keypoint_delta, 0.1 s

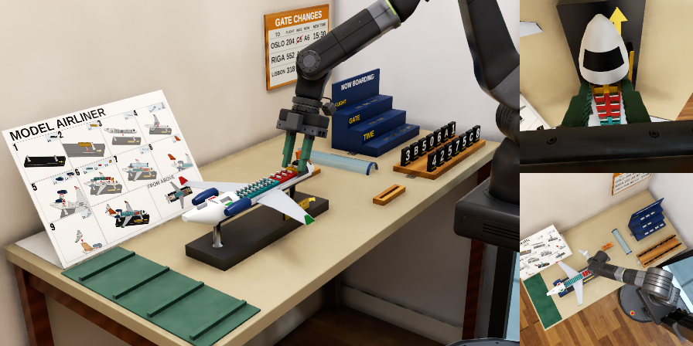R 60 477 1298, -24 93 -29, 77 0 -64, 33. Base. Camera 596, -1 36 93, 100 4 0

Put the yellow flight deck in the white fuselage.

R500504500508500494493500507 B500500500
